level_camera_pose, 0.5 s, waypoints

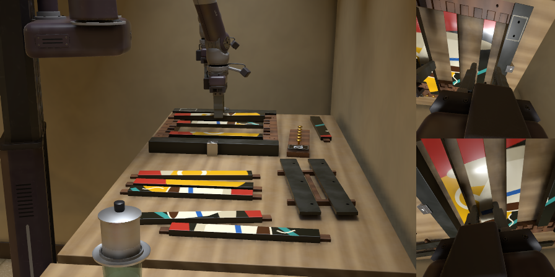R 35 370 1654, 2 100 -1, 10 1 99, 34. L 5 304 1845, 0 100 0, 13 0 99, 41. Base. Camera 456, 0 26 96, 100 0 0
R509592664502600499510501599034 L501576711500600500513500599041 B500500500

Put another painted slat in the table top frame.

R508602664505600499510500600024
